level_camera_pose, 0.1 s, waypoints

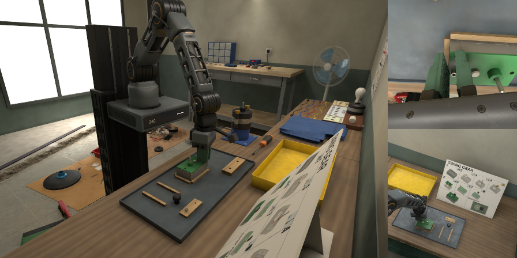R 42 373 682, 0 100 -1, -37 -1 -93, 13. Base. Camera 432, 1 37 93, 100 -2 0
R511593420500600499463499407013 B500500500

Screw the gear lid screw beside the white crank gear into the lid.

R511593423500600500513500401013
